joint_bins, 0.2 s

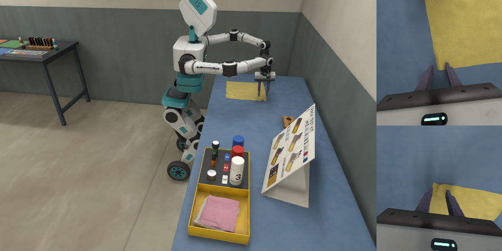R joints 99 27 -99 73 -79 80 -45, 573 -132 44, 7 12 -99, -100 0 -7, 42. L joints 100 24 -100 68 -77 80 -47, 587 124 44, 7 -12 -99, -100 0 -7, 39. Torso joints 280. Base. Camera 345 -1793 888, -15 81 -57, 98 17 -1

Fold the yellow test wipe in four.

125 123 128 117 130 131 123 78 126 125 127 122 129 130 125 78 128 128 128 128
